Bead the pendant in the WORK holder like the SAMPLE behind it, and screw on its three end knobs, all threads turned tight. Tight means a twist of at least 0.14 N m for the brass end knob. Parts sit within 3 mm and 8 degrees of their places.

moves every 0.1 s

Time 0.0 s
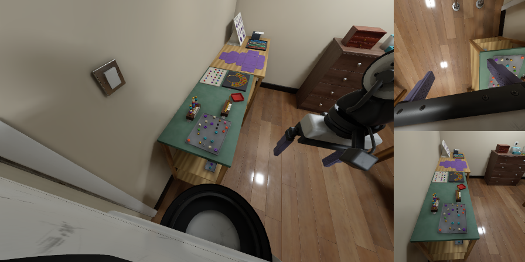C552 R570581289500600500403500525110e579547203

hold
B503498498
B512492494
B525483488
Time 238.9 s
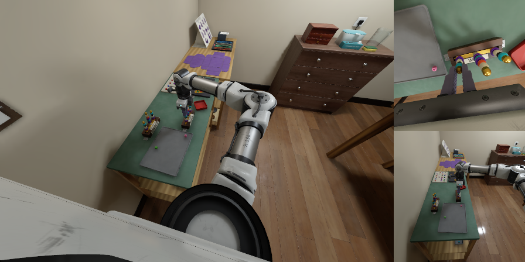C552 R484639393500600500526500596013e548570330

R500500500500562500500e499500501
R500500500500561500500
R500500500500561500500
R500500500500562500500
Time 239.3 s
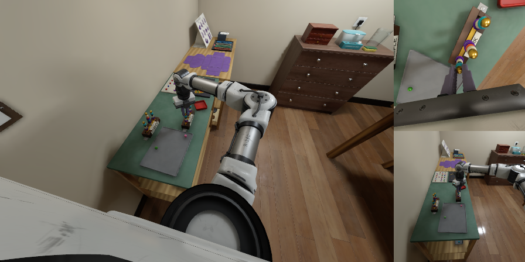C552 R484639393500600500595500531013e547569330

R500500500500562500500
R500500500500562500500
R500500500500562500500
R500500500500562500500
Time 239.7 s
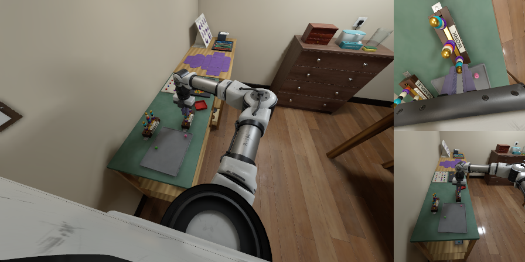C552 R484639393500600500585500447013e547568330

R500500500500562500500e500498500
R500500500500561500500
R500500500500561500500
R500500500500562500500
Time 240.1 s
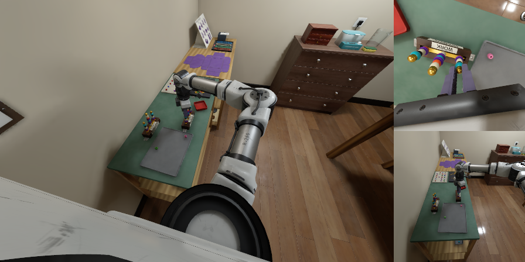C552 R484640393500600500524500403013e547567330

R500500500500558500510
R500500500500538500508
hold
hold
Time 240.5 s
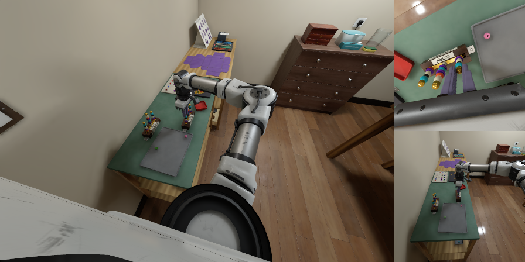C552 R484640393500600500459500409013e546565330

hold
hold
R500500500500496500500
R500500500500476500500
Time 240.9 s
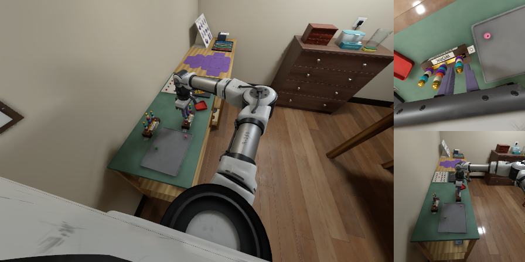C552 R484640393500600500461500408021e546566330

R500500500500453500500
R500501500500441500500
R500500500500439500500
R500500500500439500500
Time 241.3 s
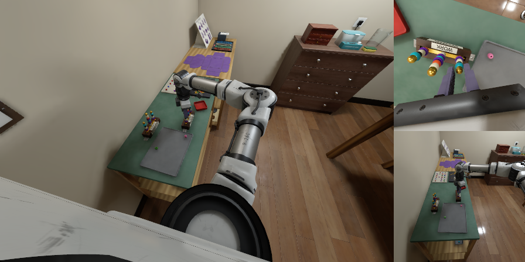C552 R484640393500600500533500406021e547567330

R500500500500438500500
R500500500500438500500
R500500500500438500500
R500500500500438500500
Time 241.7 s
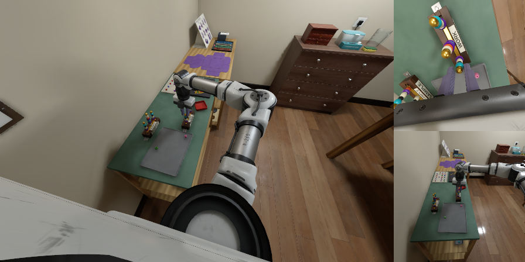C552 R484640393500600500594500466021e547569330

R500500500500438500500
R500500500500439500500
R500500500500439500500
R500500500500438500500
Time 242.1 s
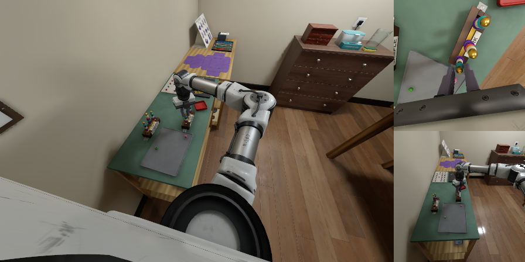C552 R484640393500600500587500550021e547570330

R500500500500438500500
R501500500500438500500
R500500500500439500500
R500500500500439500500
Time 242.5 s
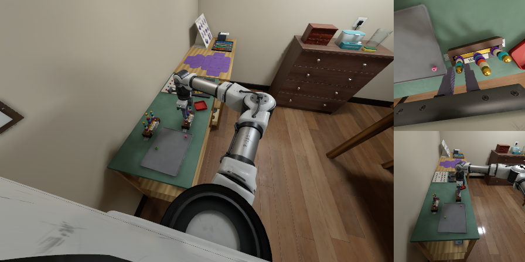C552 R484640393500600500517500599021e547571330

R500500500500438500500
R500500500500438500500
R500500500500438500500
R500500500500438500500
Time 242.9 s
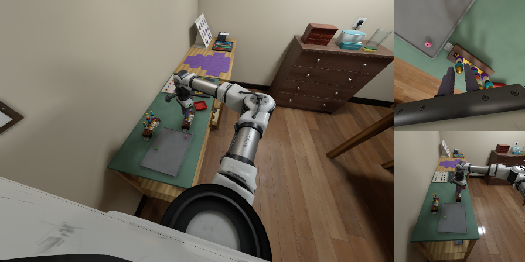C552 R484640393500600500435500576021e548572330

R500500500500438500500
R500500500500439500500
R500500500500439500500
R500500500500438500500
